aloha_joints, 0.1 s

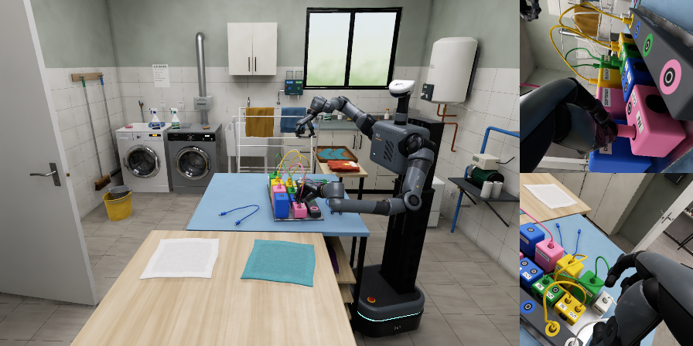R joints 109 99 -87 132 92 -64 61, 516 -205 330, -4 15 -99, 100 2 -3, 32, tips 17 13 109, 27 79 110, 6 44 75, -13 41 67. L joints 26 33 -10 75 -84 57 67, 664 152 101, 68 -28 -68, 9 95 -30, 0, tips 17 -44 123, 24 -55 126, 6 -45 124, -13 -48 121. Torso joints 704. Base. Camera 1151 1432 736, -21 -92 -34, -98 22 0
[0.452, 0.582, -0.175, 1.304, -1.467, 1.003, 1.175, 0.00, 0.017, -0.044, 0.123, 0.024, -0.055, 0.126, 0.006, -0.045, 0.124, -0.013, -0.048, 0.121, 1.898, 1.731, -1.512, 2.305, 1.612, -1.116, 1.067, 0.33, 0.017, 0.013, 0.109, 0.027, 0.079, 0.110, 0.006, 0.044, 0.075, -0.013, 0.041, 0.067, 0.704, 0.000, 0.000, 0.000]

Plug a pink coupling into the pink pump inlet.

[0.462, 0.571, -0.192, 1.249, -1.477, 1.006, 1.146, 0.00, 0.020, -0.068, 0.112, 0.022, -0.037, 0.118, 0.006, -0.040, 0.121, -0.013, -0.048, 0.121, 1.897, 1.731, -1.513, 2.306, 1.612, -1.116, 1.067, 0.33, 0.017, 0.013, 0.109, 0.027, 0.079, 0.110, 0.006, 0.044, 0.075, -0.013, 0.041, 0.067, 0.703, 0.000, 0.000, 0.000]
